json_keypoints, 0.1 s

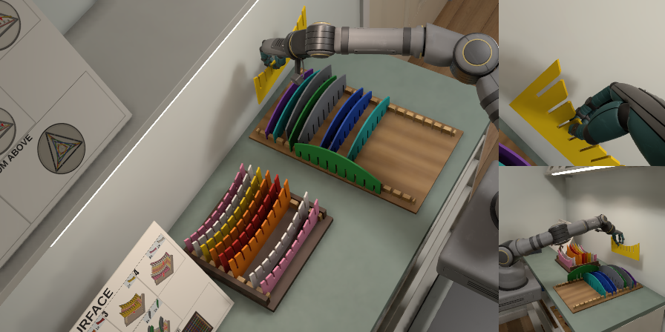R 711 -30 234, 23 -12 -96, 97 3 23, 0, tips 13 33 104, 18 44 105, 3 45 105. Base. Camera 9 821 1453, 40 -39 -83, -82 -55 -14
{"arm": {"points": [682.6, -15.2, 349.3, 700.8, -30.3, 231.2, 720.3, -29.7, 235.8], "thumb": [12.6, 32.8, 104.1], "index": [18.3, 44.4, 105.3], "middle": [3.3, 45.4, 104.8]}, "base": [0.0, 0.0, 0.000]}

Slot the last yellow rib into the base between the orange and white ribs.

{"arm": {"points": [654.1, 22.8, 350.4, 663.5, 7.3, 231.4, 683.2, 7.8, 234.5], "thumb": [14.3, 44.2, 99.8], "index": [17.3, 36.7, 102.1], "middle": [3.6, 41.6, 102.9]}, "base": [0.0, -0.2, 0.000]}
